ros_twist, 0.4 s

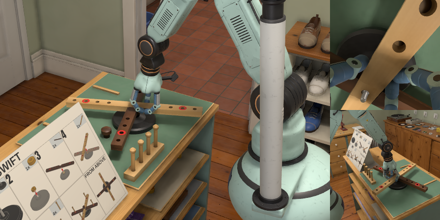R 432 -63 924, 14 -4 -99, -33 94 -8, 27, tips 0 -31 147, 8 15 141, -6 15 141. Base. Camera -315 1208 1863, 39 -74 -54, -88 -48 2

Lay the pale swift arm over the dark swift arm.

twist: {linear: {x: 0.000, y: 0.000, z: 0.000}, angular: {x: 0.00, y: 0.00, z: 0.00}}
gripper: {position: 0.068}
thumb: {thumb_x: 0.000, thumb_y: -0.032, thumb_z: -0.002}
index: {index_x: 0.064, index_y: 0.019, index_z: 0.011}
middle: {middle_x: -0.077, middle_y: 0.024, middle_z: 0.010}
cmd_vel: {linear: {x: 0.000, y: 0.000}, angular: {z: 0.000}}
